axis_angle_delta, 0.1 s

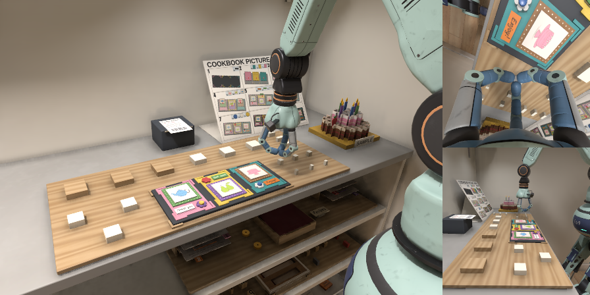R 380 -181 74, 0 -1 -100, 97 -26 0, 7, tips 0 -12 133, 9 5 133, -11 6 134. Base. Camera -33 477 460, 63 -64 -44, -71 -71 2

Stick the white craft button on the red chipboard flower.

position: 2.5 4.6 0.0; rotation: 0.93 -0.35 0.05 0.4; gripper: 0.0; thumb: 0.0 0.5 -0.3; index: -0.7 -0.3 -0.5; middle: 0.7 -0.4 -0.5
